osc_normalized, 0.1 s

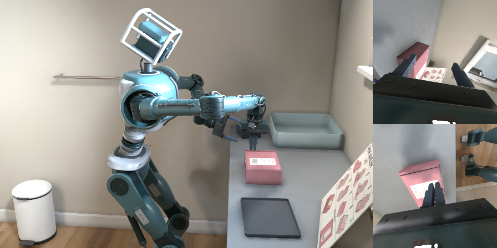R 493 -93 966, -1 11 -99, -100 -2 0, 4. L 435 179 943, 94 -24 -24, 25 -2 97, 90. Base. Camera 389 -1756 1599, -10 95 -31, 99 11 0

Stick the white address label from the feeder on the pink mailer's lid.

[-0.030, -0.126, 0.038, 0.000, 0.000, 0.000, 0.67, 0.000, 0.000, 0.000, 0.000, 0.000, 0.000, -0.63, 0.000, 0.000, 0.000]
